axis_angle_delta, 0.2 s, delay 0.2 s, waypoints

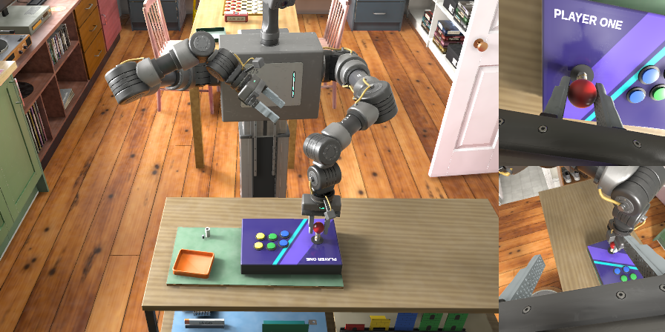R 413 -12 418, 30 75 -58, 95 -26 15, 110. L 602 102 108, 0 0 -100, -14 -99 0, 33. Base. Camera 1668 -171 1149, -80 5 -60, 6 100 0

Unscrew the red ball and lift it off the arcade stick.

right position: 0.0 0.0 0.0
left position: 0.1 -0.1 0.1; rotation: 0.00 0.00 -1.00 21.1; gripper: 4.5
base: 0.0 0.0 0.0
